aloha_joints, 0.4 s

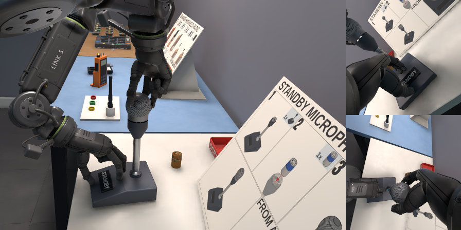R joints 122 16 -111 89 119 -71 8, 476 -4 200, -25 -37 -90, 49 75 -44, 56, tips 12 5 105, 20 74 105, 5 74 106, -8 34 56, -18 33 50. L joints 116 -2 -130 129 45 -82 142, 412 -12 37, 27 4 -96, -96 3 -27, 44, tips 12 -11 104, 20 -67 105, 5 -68 105, -8 -34 55, -18 -33 50. Torso joints 621. Base. Camera 427 -625 448, 17 90 -40, 98 -15 8
[2.020, -0.036, -2.274, 2.253, 0.787, -1.424, 2.476, 0.55, 0.012, -0.011, 0.104, 0.020, -0.067, 0.105, 0.005, -0.068, 0.105, -0.008, -0.034, 0.055, -0.018, -0.033, 0.050, 2.124, 0.281, -1.934, 1.546, 2.085, -1.233, 0.141, 0.70, 0.012, 0.005, 0.105, 0.020, 0.074, 0.105, 0.005, 0.074, 0.106, -0.008, 0.034, 0.056, -0.018, 0.033, 0.050, 0.621, 0.000, 0.000, 0.000]

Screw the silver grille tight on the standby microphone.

[2.013, -0.031, -2.279, 2.245, 0.784, -1.408, 2.470, 0.55, 0.013, -0.013, 0.104, 0.020, -0.068, 0.105, 0.006, -0.070, 0.107, -0.009, -0.034, 0.055, -0.018, -0.033, 0.049, 2.094, 0.234, -1.914, 1.465, 2.272, -1.343, -1.053, 0.69, 0.013, 0.005, 0.105, 0.020, 0.073, 0.105, 0.005, 0.073, 0.105, -0.008, 0.033, 0.055, -0.018, 0.033, 0.050, 0.620, 0.000, 0.000, 0.000]
